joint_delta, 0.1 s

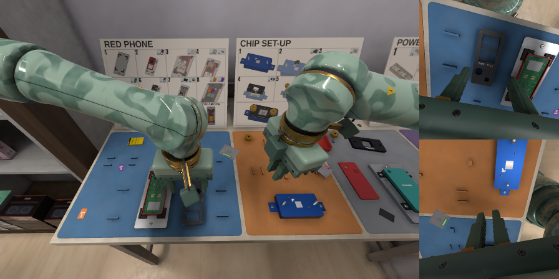R joints 96 43 -78 130 -129 121 118, 379 -149 117, 1 2 -100, -96 -29 -1, 13. L joints 115 21 -107 123 121 -87 125, 363 50 70, -1 1 -100, -1 100 1, 64. Torso joints 266. Base. Head 0 48. Camera 176 -1 447, 67 0 -74, 0 -100 0

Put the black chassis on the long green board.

R508609493536520490400500 L477482492491467514510500 B500500500
